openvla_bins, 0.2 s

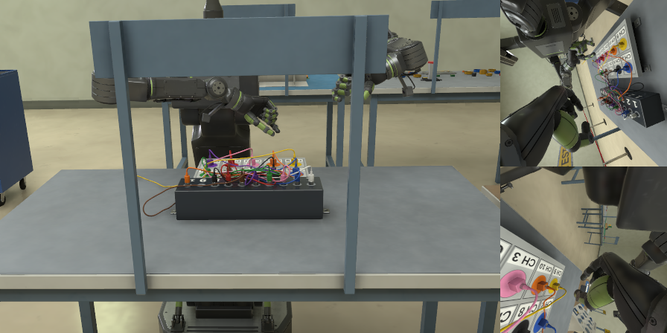R 71 -108 1564, 70 70 -13, 45 -28 85, 11, tips 15 29 124, 15 65 125, 6 43 74, -10 40 66, -22 39 60. L 243 -167 1341, -57 68 -46, 75 19 -64, 13, tips 18 -27 106, 17 -67 108, 6 -43 74, -10 -40 66, -22 -39 59. Base. Camera 530, -2 -95 -31

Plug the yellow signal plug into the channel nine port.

128 127 127 128 128 128 28 128 128 128 128 128 128 128 128 128 128 128 128 128 128 128 128 128 128 128 128 128 34 128 128 128 128 128 128 128 128 128 128 128 128 128 128 128 128 128 128
